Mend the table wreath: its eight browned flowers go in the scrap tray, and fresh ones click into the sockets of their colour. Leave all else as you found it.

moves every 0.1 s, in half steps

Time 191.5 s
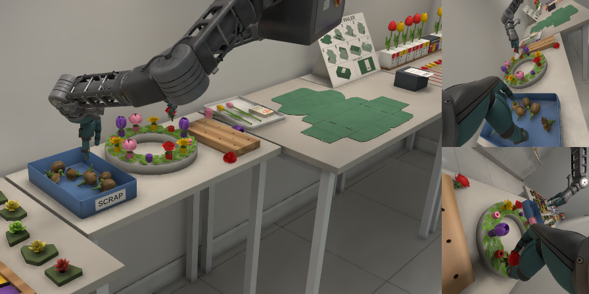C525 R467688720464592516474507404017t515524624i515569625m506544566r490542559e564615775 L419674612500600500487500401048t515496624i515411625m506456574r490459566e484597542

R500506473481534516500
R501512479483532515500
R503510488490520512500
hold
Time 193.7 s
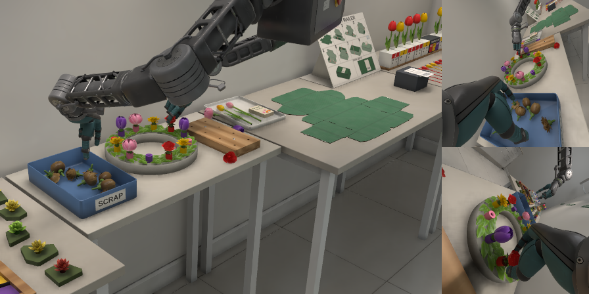C525 R468694717457589515457495410018t515523624i515570625m506544566r490542559e572621770 L419674612500600500487500401048t515496624i515411625m506456574r490460566e484597542

Rt500499500i500501500
Rt500497500i500503500
Rt500495500i500505500
Rt500491500i500509500m500500504r500499503
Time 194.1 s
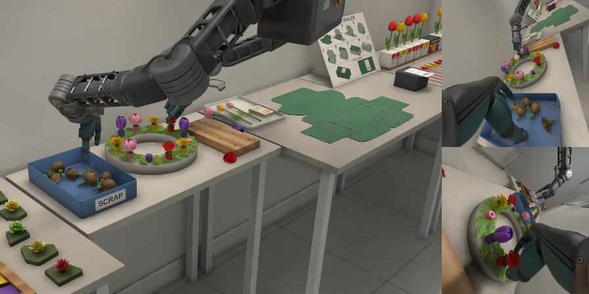C525 R468694717457589515457495410024t515519624i515574625m506544566r490542559e572621770 L419674612500600500487500401048t515496624i515411625m506456574r490460566e484597542

Rt500493500i500507500m500500506r500499505
Rt500496500m500500506r500499506
Rm500500504
hold
Rr500500501
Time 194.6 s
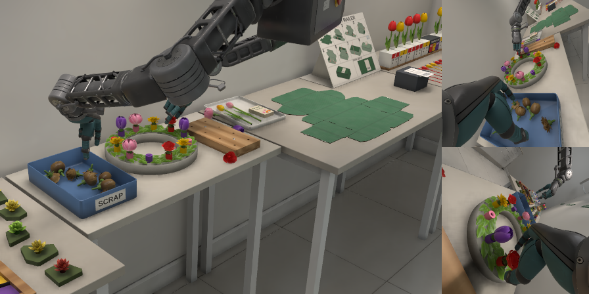C525 R468694717457589515457495410033t515514624i515580625m506543574r490540566e572621770 L419674612500600500487500401048t515496624i515411625m506456574r490459566e484597542

Rm500500501r500500501
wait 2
R498500501501500497500
R492506506504500494500
R486512512506500490500
R487518509505500493500
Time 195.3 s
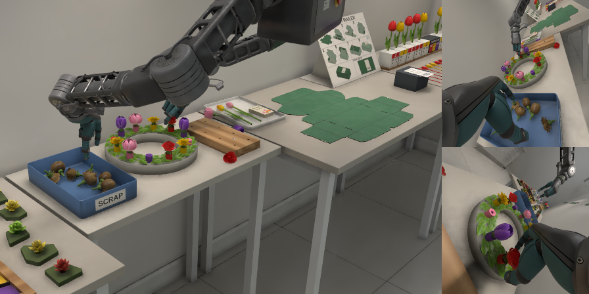C525 R466696718460590517457498410033t515514624i515580625m506543574r490540566e569621769 L419674612500600500487500401048t515496624i515411625m506456574r490459566e484597542

R495520504
R504522500
R509520500
R512520501
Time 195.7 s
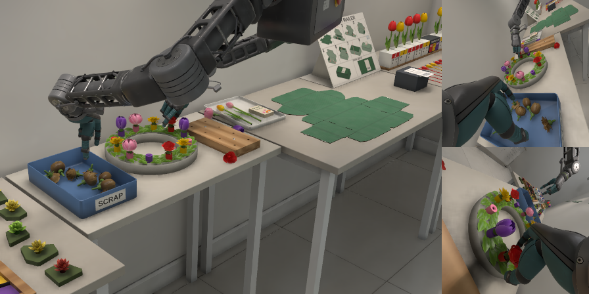C525 R465698718461590518457499410033t515514624i515580625m507543572r490540566e568622769 L419674612500600500487500401048t515496624i515411625m506456574r490459566e484597542

R512518501501500497500
hold
Rm499501504
hold
R511508499t500493500i500507500m500501505
R506492499
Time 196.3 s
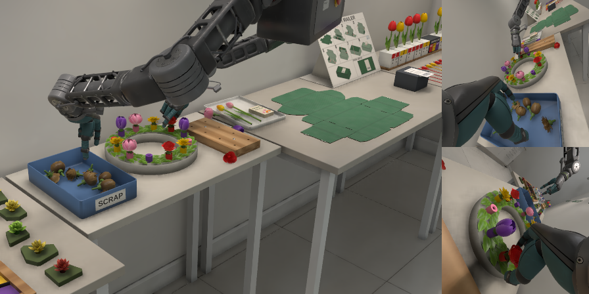C525 R465698719461590518456500410035t515513624i515581625m506544572r490540566e568622769 L419674612500600500487500401048t515496624i515411625m506456574r490459566e484597542

R504470498t500495500i500505500m500500505
R499442498m500499504
R507426514502494499500m500499500
R525432541507488496500m500500498
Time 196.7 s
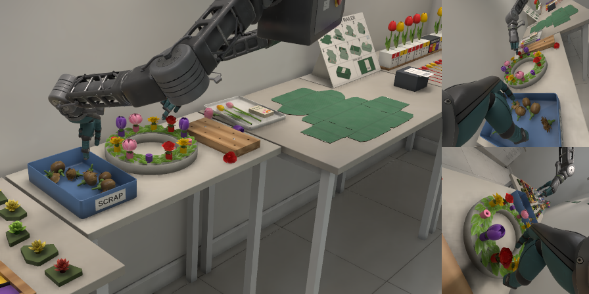C525 R466688719462591518458500409042t515508624i515586625m506544577r490540566e569619772 L419674612500600500487500401048t515496624i515411625m506456574r490460566e484597542

R545454569509482496500m500500497
R557476585508480494500
R562490594508480494500
R562498594510480493500
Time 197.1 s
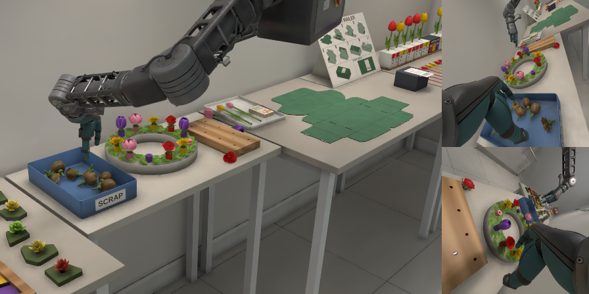C525 R477682735463591519470508405042t515507624i515586625m506544574r490540566e576606783 L419674612500600500487500401048t515496624i515411625m506456574r490459566e484597542

R563500596510480493500
R563502596508480494500
R563506596509482496500
R562514594511482495500
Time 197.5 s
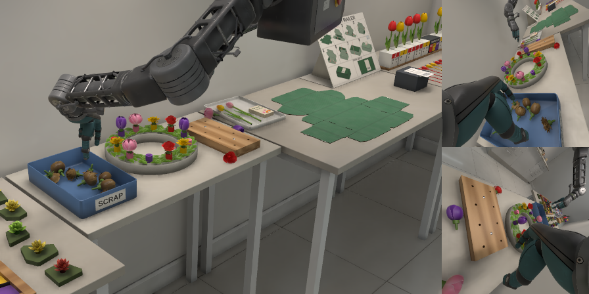C525 R489682754463591520484515402042t515507624i515586625m506544574r490540566e585595789 L419674612500600500487500401048t515496624i515411625m506456574r490460566e484597542

R561528588510480493500
R553548581510480493500
R538568559508480494500
R519578531509484496500
